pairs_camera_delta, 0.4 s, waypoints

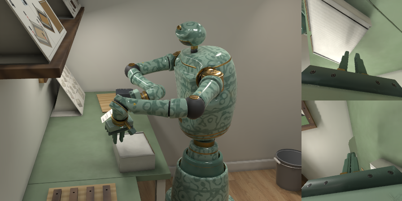R -157 40 1672, -91 40 -11, 33 86 39, 0. L -144 174 1432, -12 74 67, -88 23 -41, 19. Base. Camera 766, 2 -94 -33

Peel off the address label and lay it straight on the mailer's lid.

base forward=-8 left=+24 turn_left=+0.0
